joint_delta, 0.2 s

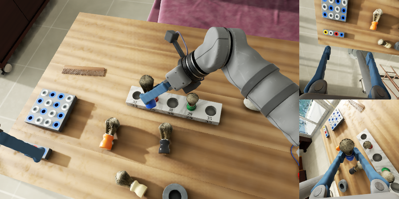R joints 74 55 -75 79 -85 81 -44, 618 -262 156, 13 66 -74, 62 -63 -47, 27. L joints 95 27 -84 97 136 -120 84, 518 81 223, 0 0 -100, -46 -89 0, 124. Camera 298 -256 718, 48 0 -88, -18 -98 -10

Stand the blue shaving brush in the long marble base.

R431466558466546376331473
